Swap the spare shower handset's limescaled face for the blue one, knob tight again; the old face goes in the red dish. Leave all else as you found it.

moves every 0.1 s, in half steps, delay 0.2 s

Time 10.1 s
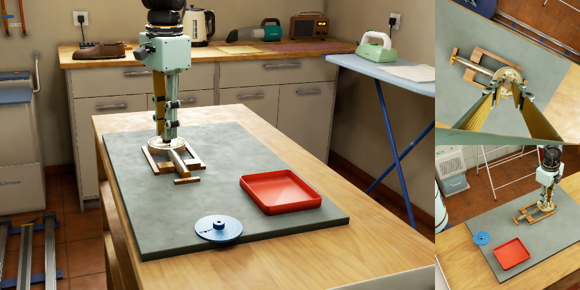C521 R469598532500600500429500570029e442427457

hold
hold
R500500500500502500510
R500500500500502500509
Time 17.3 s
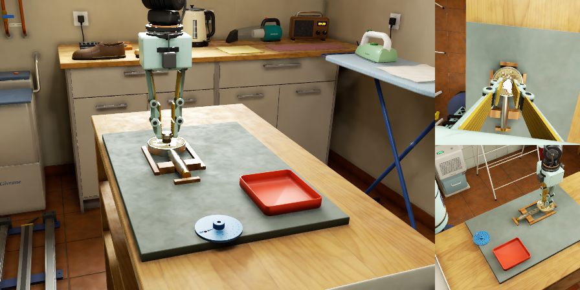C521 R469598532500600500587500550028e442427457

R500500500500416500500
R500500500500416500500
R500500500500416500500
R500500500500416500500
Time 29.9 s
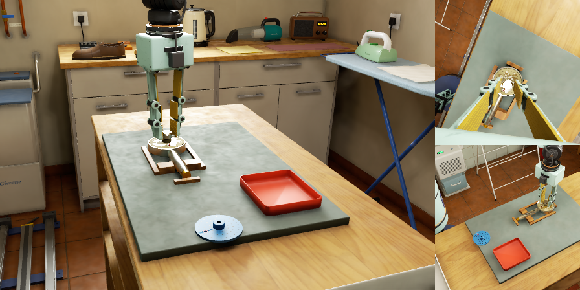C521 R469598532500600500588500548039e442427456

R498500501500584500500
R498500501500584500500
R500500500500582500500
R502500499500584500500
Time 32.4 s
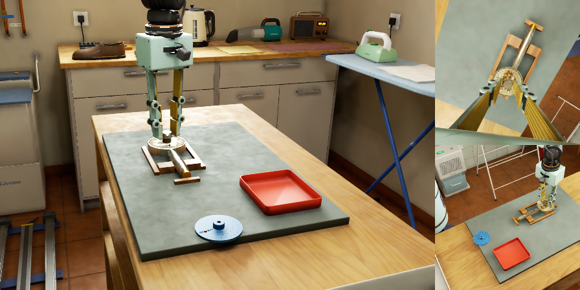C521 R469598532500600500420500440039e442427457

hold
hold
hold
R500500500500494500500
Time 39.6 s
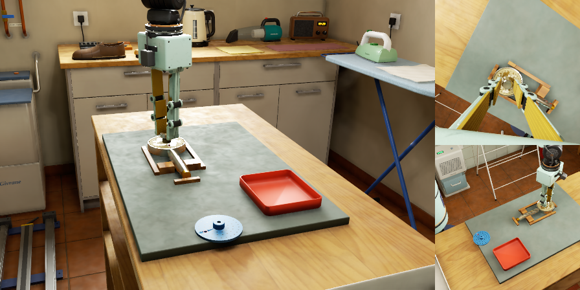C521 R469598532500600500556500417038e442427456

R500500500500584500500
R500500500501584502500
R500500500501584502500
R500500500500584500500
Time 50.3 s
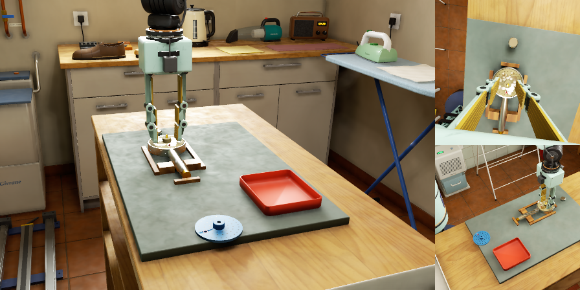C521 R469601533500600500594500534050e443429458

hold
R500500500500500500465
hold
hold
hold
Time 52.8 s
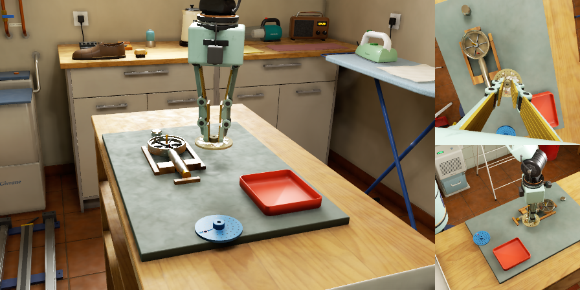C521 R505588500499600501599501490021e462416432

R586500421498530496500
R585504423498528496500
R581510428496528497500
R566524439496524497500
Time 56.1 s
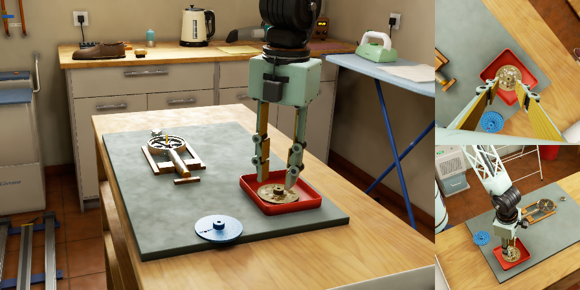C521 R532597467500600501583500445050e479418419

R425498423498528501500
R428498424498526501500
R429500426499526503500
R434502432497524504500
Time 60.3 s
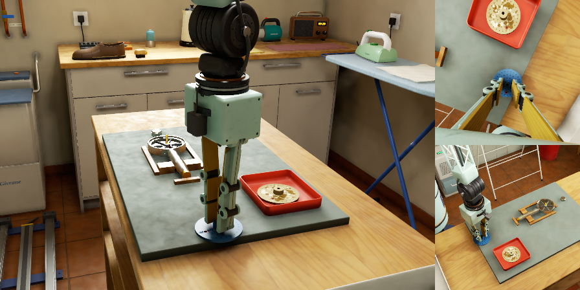C521 R504606437500600500558500418021e473411411

R500498500
R500490500
R500478500500502500490
R500468500
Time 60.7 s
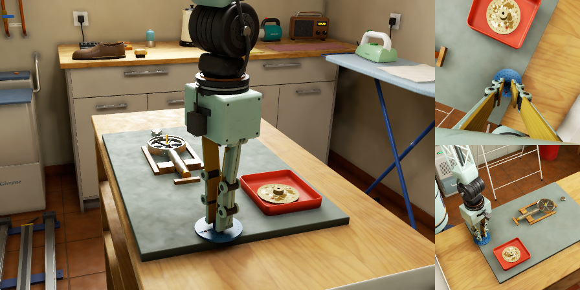C521 R504605437500600500558500418021e473410411

R498460501500498500500
R494452512500490500500
R490448529500480500500
R480454556498472501500
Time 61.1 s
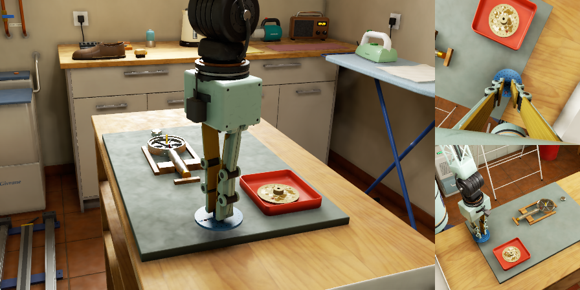C521 R504597438500600500559500420021e466405406

R472466580499466503500
R465482597501462502500
R461494603501462502500
R460500606504462503500
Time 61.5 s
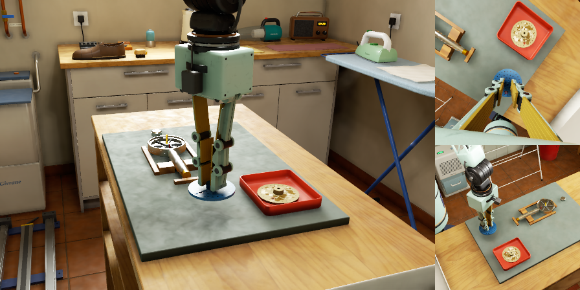C521 R499590453501600499576499435021e458403410

R463502607504460503500
R463502602505460502500
R462502605505462502500
R461502603504462503500
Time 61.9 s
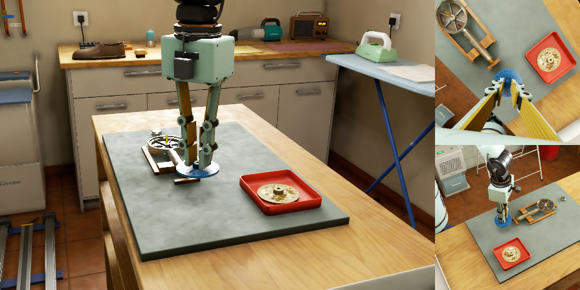C521 R491590474501600498591499459021e453407422

R462502605504462503500
R462502605504462503500
R462500605505462502500
R463504607505460502500
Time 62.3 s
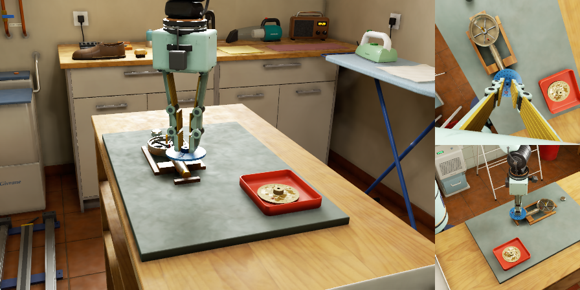C521 R483589495500600498599499484021e448412433

R461502603504460503500
R463502602503462501500
R463502598503464501500
R468506586504468500500
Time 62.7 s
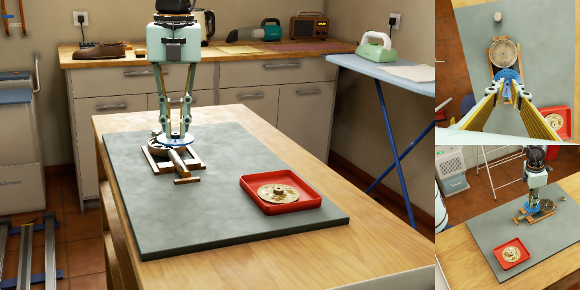C521 R474589518500600498599500515021e444418444

R475510572505474502500
R484514550505482502500
R491516531505488502500
R495514513503492501500
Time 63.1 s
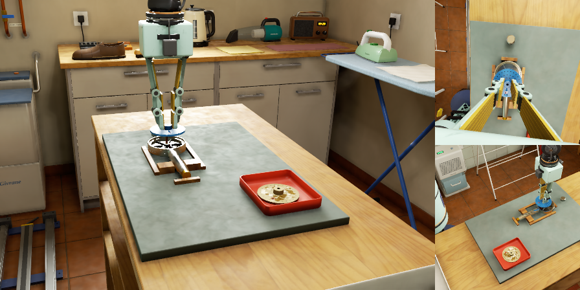C521 R470591531500600499595500532021e441423453

hold
hold
hold
R500502500
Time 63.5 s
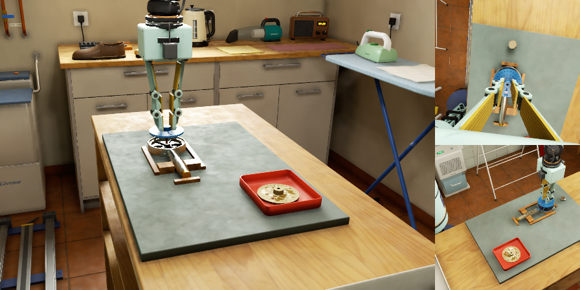C521 R469593533500600500594500534021e441425454

R500506500
R498514501
R500520500
R500522500
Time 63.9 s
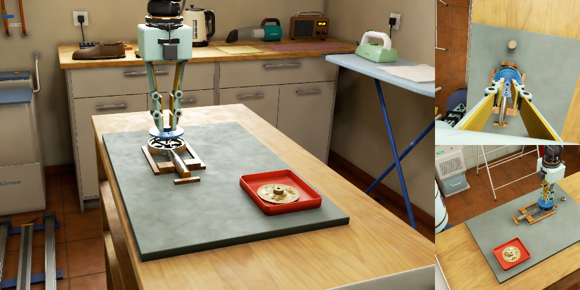C521 R469594533500600500594500534021e441425455

R500520500
R500518500502500499500
R500518500
R500516500
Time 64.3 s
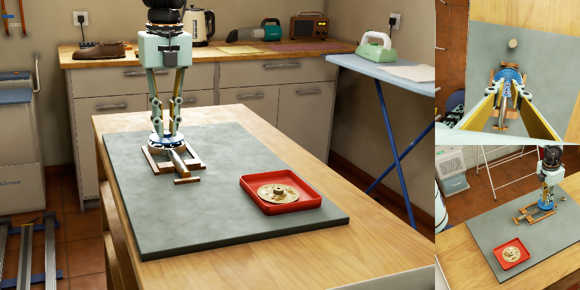C521 R469598533500600500594500534021e442427457

R500512500
R500506500
R500502500
hold
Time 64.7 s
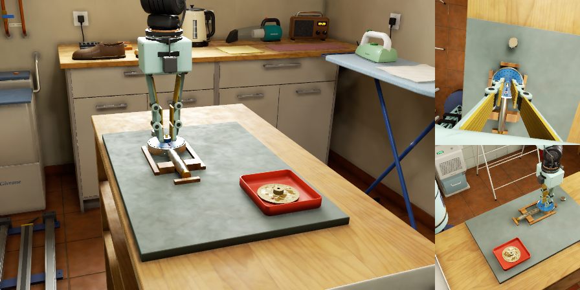C521 R469601533500600500594500534021e442428458

hold
R500500500500500500529
hold
hold
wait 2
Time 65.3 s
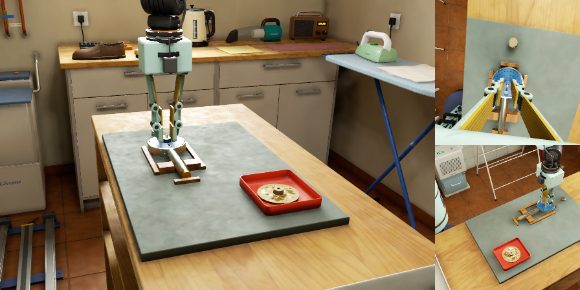C521 R469601533500600500594500534035e443428458

hold
R500496500
R500486500
R500476500
R500468500
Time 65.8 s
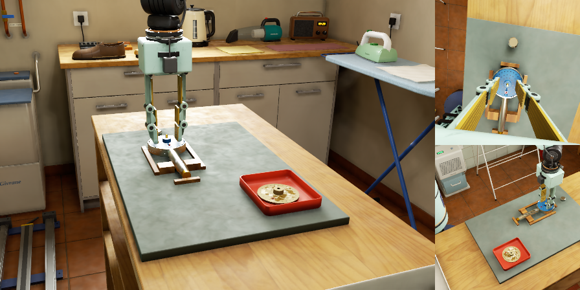C521 R469600533500600500594500534050e442428458

R495468513500486500500
R486472536500458500500
R478484560498434501500
R474494575498420501500
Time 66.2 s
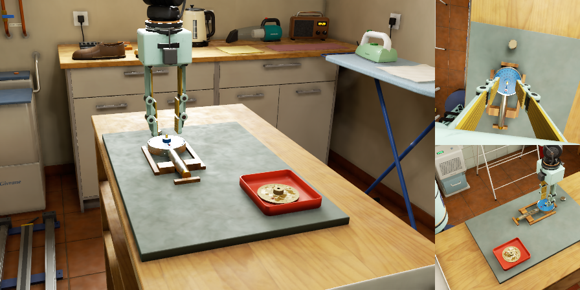C521 R469594534500600501591500540050e441426456

R473502582500416500500
R469504584502414499500
R472514576502416499500
R478528564503424501500
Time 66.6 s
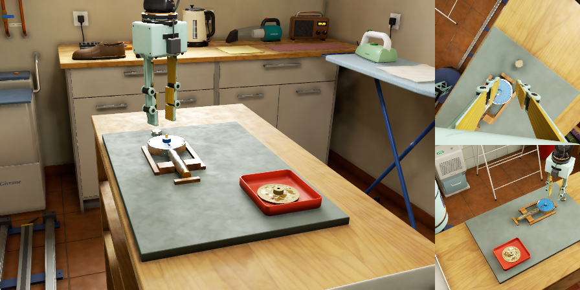C521 R462593551500600499549501587050e437433465

R484536545503438501500
R491534527504454500500
R496524511504472500500
R499512503
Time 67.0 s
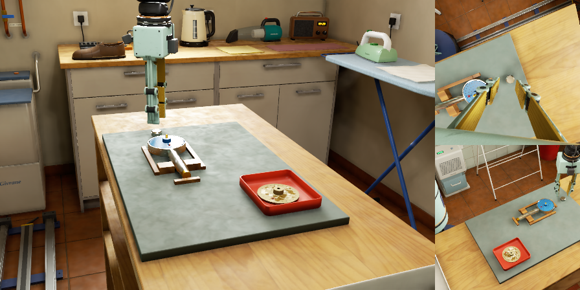C521 R459599562500600498505502600050e435441473

hold
hold
hold
R500508500
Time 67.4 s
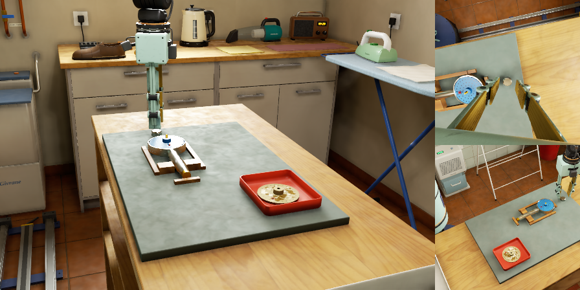C521 R459600562500600500500500600050e435441473

R500516500
R502526499
R501528497
R499526498
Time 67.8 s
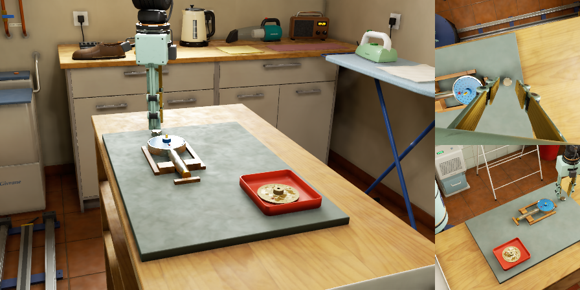C521 R459602562500600500500500600050e436443474

R498520501
R500512500
hold
hold
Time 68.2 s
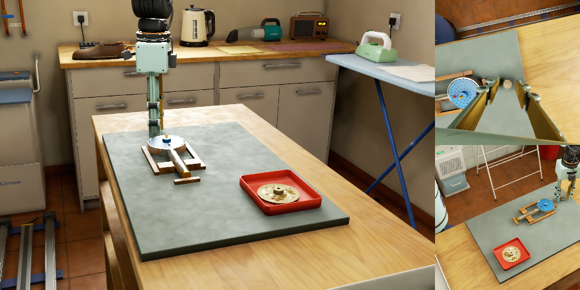C521 R459607562500600500500500600050e436445476

hold
R500500500500500500468
hold
hold
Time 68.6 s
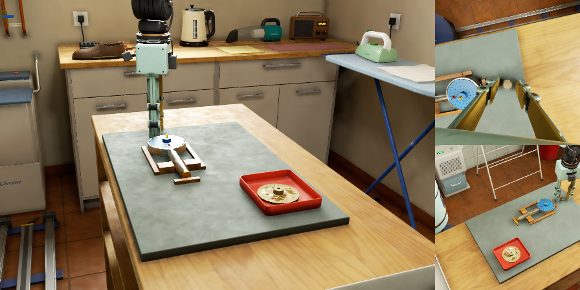C521 R459607562500600500500500600050e436445476

hold
hold
hold
R500498500
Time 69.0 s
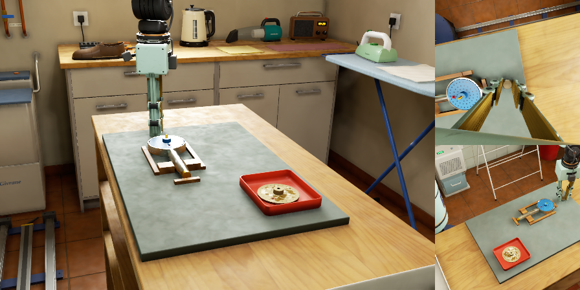C521 R459607562500600500500500600028e436445476

R500482500
R500462500500496500500
R502444490500478500500
R509438478500456500500
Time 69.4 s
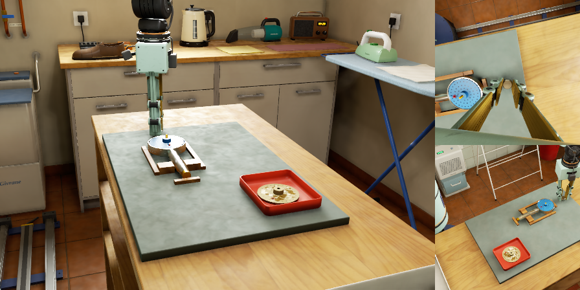C521 R459604562500600500499500600028e436443474

R517442452498440501500
R525452432498432501500
R531474416498428501500
R533488413498428501500
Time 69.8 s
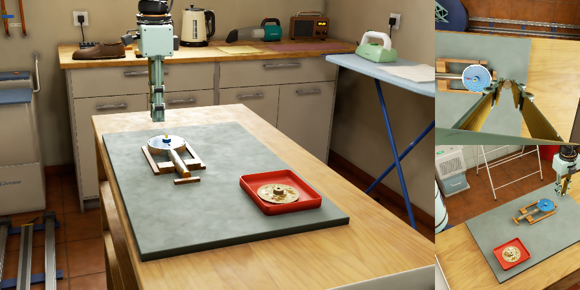C521 R462592553500600501461499592028e436433465

R530502419496434500500
R526508430496444500500
R519514451495458498500
R512516470497470499500
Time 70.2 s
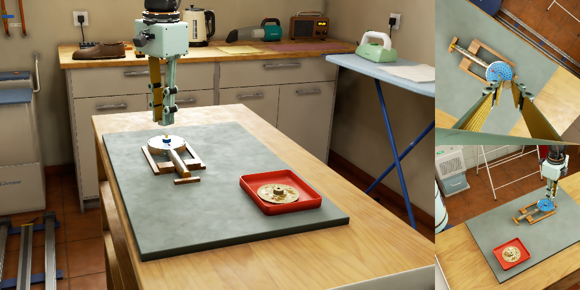C521 R468592537500600502424499564028e440425455

R505510487497484499500
hold
hold
hold
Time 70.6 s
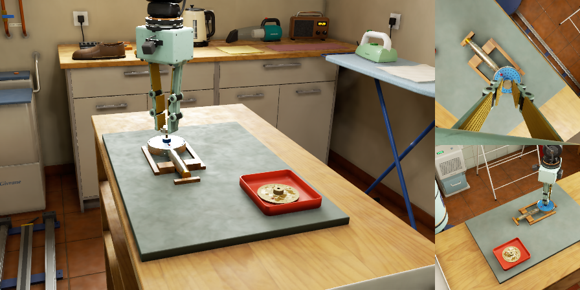C521 R469594532500600500415500553028e441425454

R498504501
R500508500
R500512500
R500514500
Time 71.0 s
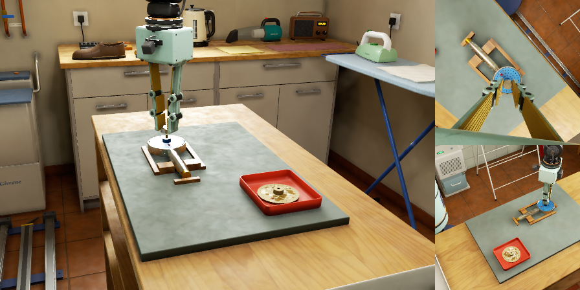C521 R469595533500600500415500553028e441425455

R500514500
R500512500500506500500
R500506500502534499500
R500502500502564499500
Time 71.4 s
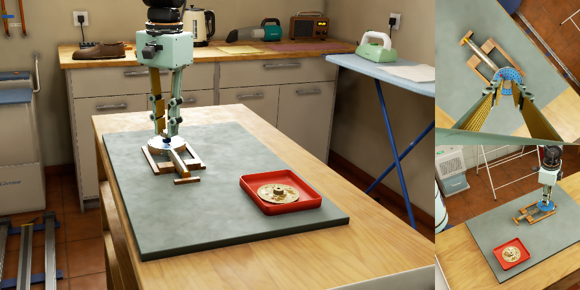C521 R469597532500600500417500556028e442427456

R500502500500582500500
R500502500499586503500
R500502500501586502500
R500502500500584500500
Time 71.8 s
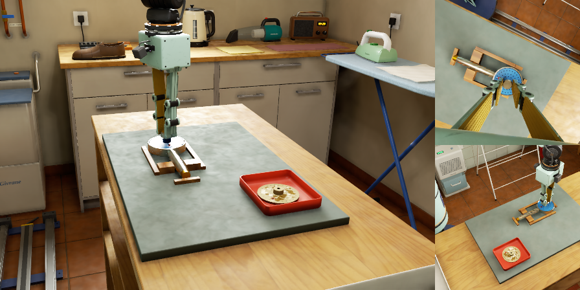C521 R469597532500600500454500589028e442427456

R500502500500584500500
R500502500500586500500
R500502500500586500500
R500502500500586500500
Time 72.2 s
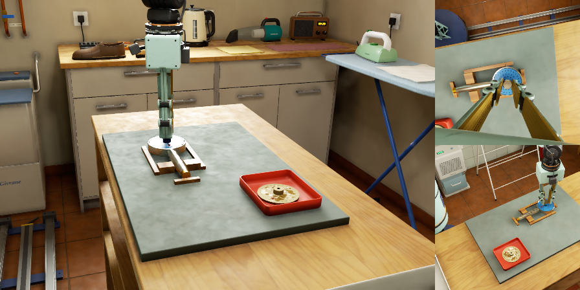C521 R469597532500600500513500599028e442426456

R500502500500584500500
R500502500500586500500
R500502500500584500500
R500502500501584502500
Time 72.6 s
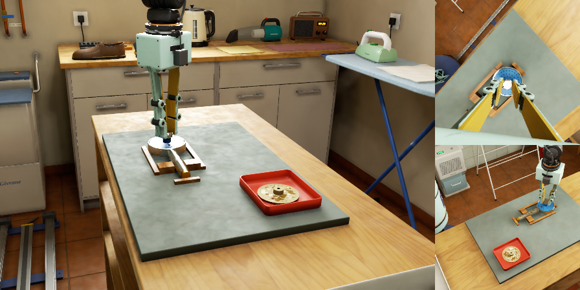C521 R469597533500600500568500573028e442427456

R500502500501586502500
R500502500500586500500
R500502500500584500500
R500502500500584500500
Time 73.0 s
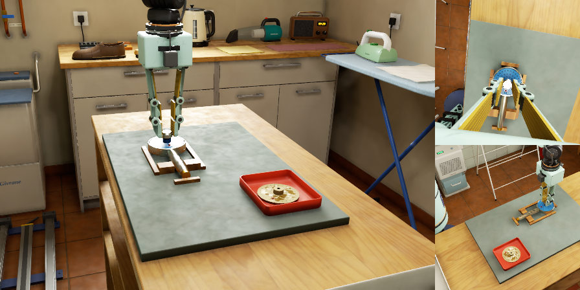C521 R469597533500600500598500521028e442426456

R500502500500586500500
R500502500500586500500
R500502500501584502500
R500502500501584502500
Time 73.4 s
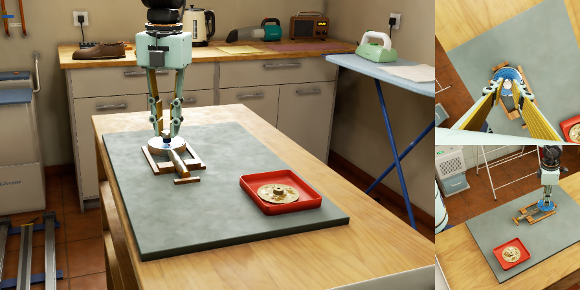C521 R469597533500600500592500461028e442427456

R500502500500586500500
R500502500500586500500
R500502500501584502500
R500502500501584502500
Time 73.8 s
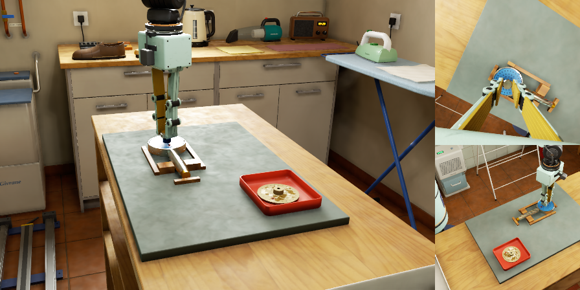C521 R469597533501600500553500415028e442426456

R500502500500584500500
R498502501500586500500
R498502501501586502500
R500502500501584502500
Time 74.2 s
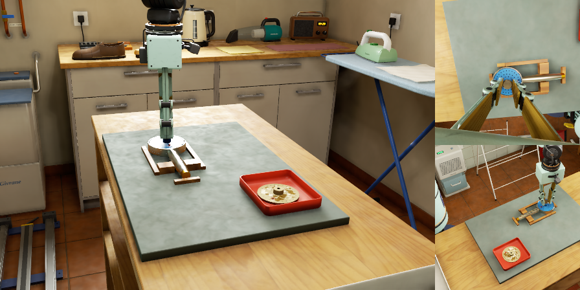C521 R469597533500600500495500400028e442427456

R500502500500584500500
R500502500500584500500
R498502501500586500500
R498502501501586502500
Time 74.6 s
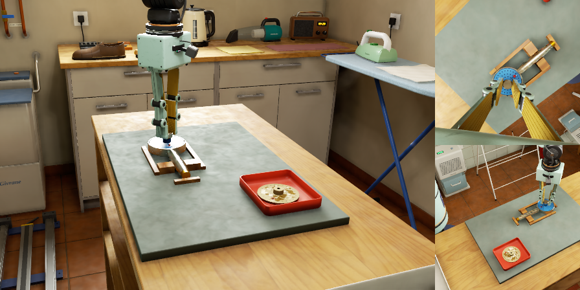C521 R469597532500600500439500421028e442427456

R498502501500586500500
R500502500500584500500
R500502500500584500500
R500502500503584501500
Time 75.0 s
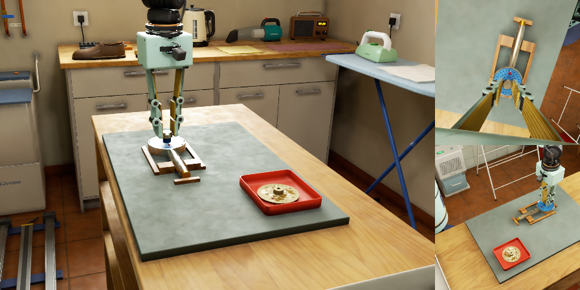C521 R469597532500600500404500470028e442427457

R498502501502564499500
R498502501500532500500
hold
hold
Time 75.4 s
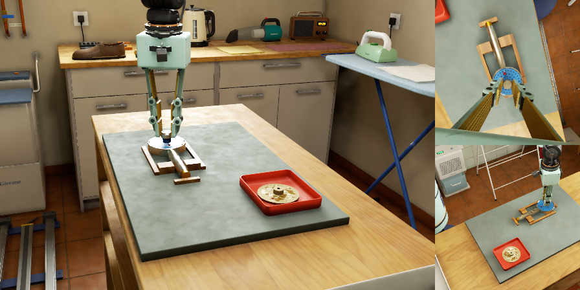C521 R469597532501600501401501514028e442426456

R500502500498498501510
hold
R500502500500500500500
hold
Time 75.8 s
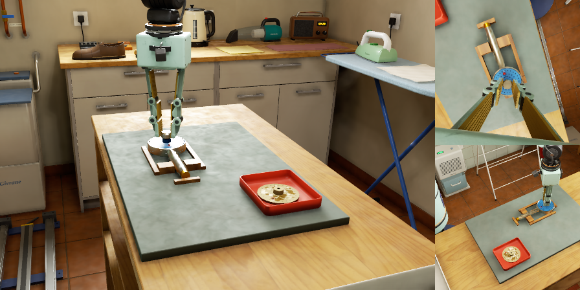C521 R469597532500600500401500514030e442427457

R500500500500492500500
R500500500500462500500
R500500500500432500500
R500498500500418500500
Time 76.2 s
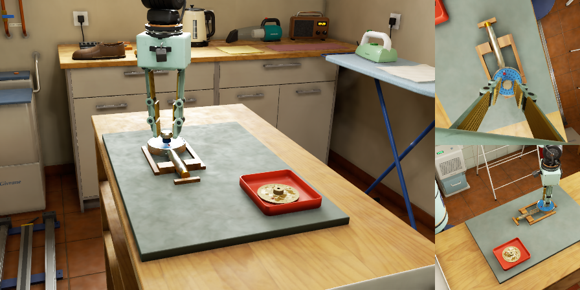C521 R469598532500600500400500504038e442427457

R501498502500416500500
R500500500500416500500
R500500500500416500500
R500500500500416500500
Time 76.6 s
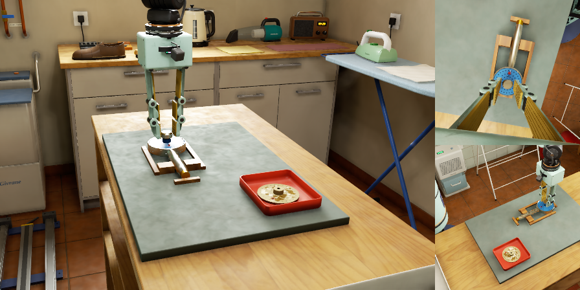C521 R469597532500600500415500448038e442427456

R500500500500416500500
R500500500500416500500
R500500500500416500500
R500500500500416500500
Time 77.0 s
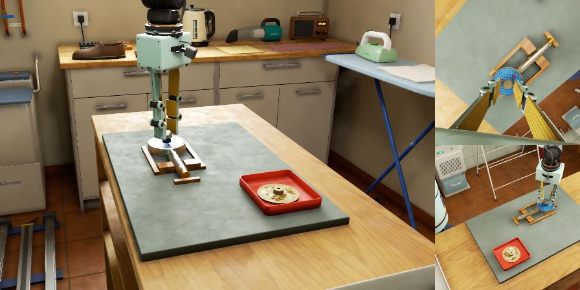C521 R469597532500600500467500406038e442427456

R500500500500416500500
R500500500500416500500
R500500500500416500500
R500500500500416500500
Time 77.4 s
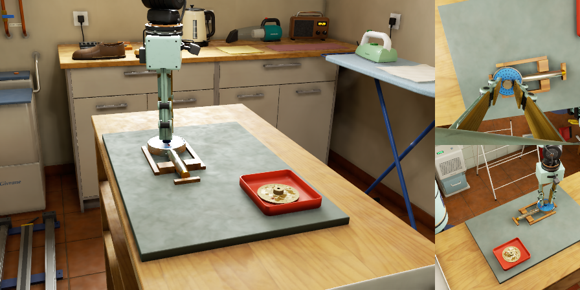C521 R469597532500600500519500402038e442427456

R500500500500416500500
R500500500500416500500
R500500500500418500500
R500500500499416498500
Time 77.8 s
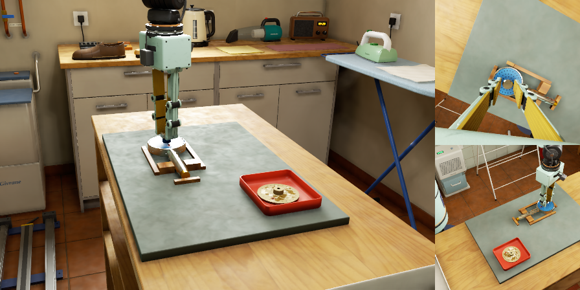C521 R469597532500600500572500430038e442427456

R500500500499416498500
R500500500500416500500
R500500500500416500500
R500500500500416500500
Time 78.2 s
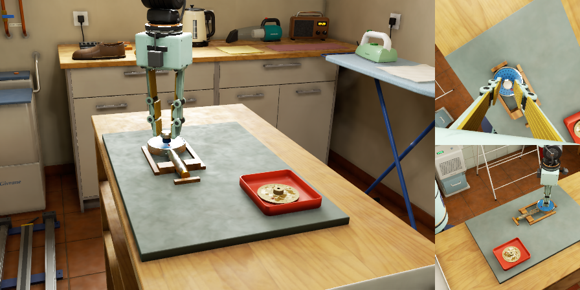C521 R469597533500600500599500483038e442427456

R498498501500416500500
R500500500500416500500
R500500500500416500500
R500500500500416500500
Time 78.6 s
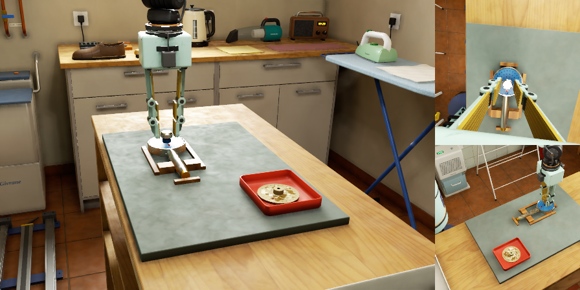C521 R469597532500600500587500549038e442427456

R500500500500418500500
R500500500500418500500
R500500500500416500500
R500500500500416500500
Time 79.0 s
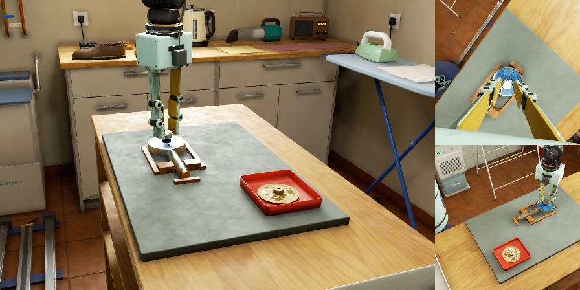C521 R469597533500600500551500586038e442427456

R500500500500416500500
R500500500500416500500
R500500500500434500500
R500498500500466500500
